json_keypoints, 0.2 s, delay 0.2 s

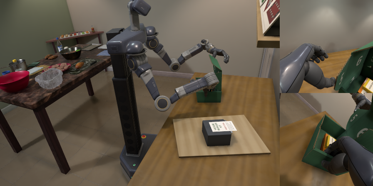R 491 -95 62, -2 18 -98, 4 98 17, 3, tips 15 40 123, 22 57 126, 3 60 125, -12 62 121, -28 65 110. L 595 188 183, 3 -77 -64, -89 27 -37, 59, tips 15 -10 124, 21 -84 125, 4 -84 125, -12 -85 121, -28 -87 109. Base. Camera 418 -1291 752, -27 83 -48, 96 24 -11
{"right": {"points": [493.2, -115.8, 180.2, 490.2, -106.2, 60.0, 491.1, -83.2, 64.1], "thumb": [14.6, 39.9, 123.4], "index": [22.1, 56.9, 125.6], "middle": [3.2, 59.5, 125.0], "ring": [-12.1, 62.4, 121.0], "little": [-27.7, 65.5, 109.6]}, "left": {"points": [591.1, 280.2, 259.7, 559.9, 198.4, 168.6, 629.9, 176.9, 198.2], "thumb": [15.1, -10.4, 124.3], "index": [21.0, -84.4, 125.2], "middle": [4.1, -84.4, 125.3], "ring": [-12.4, -84.5, 121.4], "little": [-27.7, -86.9, 108.9]}, "base": [0.0, 0.0, 0.000]}

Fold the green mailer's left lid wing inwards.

{"right": {"points": [494.5, -114.4, 170.0, 490.3, -104.1, 50.1, 491.1, -84.4, 53.4], "thumb": [20.8, 76.9, 101.5], "index": [19.3, 33.9, 114.7], "middle": [4.3, 47.7, 119.8], "ring": [-11.6, 58.4, 119.5], "little": [-27.8, 61.9, 108.8]}, "left": {"points": [556.5, 269.2, 255.1, 525.4, 188.1, 163.1, 596.1, 165.6, 194.1], "thumb": [14.9, -8.3, 124.2], "index": [21.2, -84.7, 125.9], "middle": [4.1, -84.3, 125.3]}, "base": [0.0, 0.2, 0.001]}
